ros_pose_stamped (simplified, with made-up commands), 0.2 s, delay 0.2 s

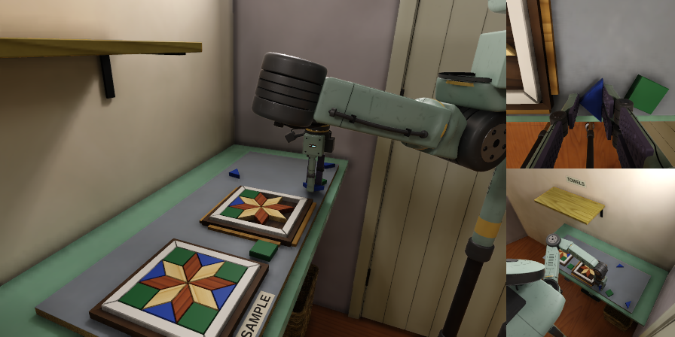R 527 -146 803, 0 0 -100, -1 -100 0, 30. Base. Camera 371 670 1164, 36 -86 -37, -92 -39 2
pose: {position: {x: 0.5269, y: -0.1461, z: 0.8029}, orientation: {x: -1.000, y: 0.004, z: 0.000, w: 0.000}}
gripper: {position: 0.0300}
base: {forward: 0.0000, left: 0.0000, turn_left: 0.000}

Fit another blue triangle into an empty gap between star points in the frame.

pose: {position: {x: 0.5511, y: -0.1186, z: 0.8268}, orientation: {x: -1.000, y: 0.004, z: 0.000, w: 0.000}}
gripper: {position: 0.0228}
